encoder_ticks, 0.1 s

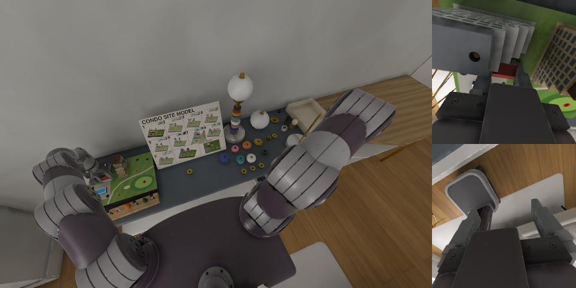R joints 69 8 54 118 -16 -1 -39, 139 -388 139, 1 -1 -100, -26 -97 1, 94. L joints 25 73 18 47 0 41 -25, 529 412 42, 1 1 -100, 0 -100 -1, 39. Torso joints 771. Base. Camera 9 -24 874, 52 -19 -83, -34 -94 0
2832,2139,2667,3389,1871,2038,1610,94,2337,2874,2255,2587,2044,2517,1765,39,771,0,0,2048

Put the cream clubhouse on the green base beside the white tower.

2831,2139,2667,3389,1871,2039,1610,94,2337,2873,2257,2588,2047,2513,1762,0,771,0,0,2048
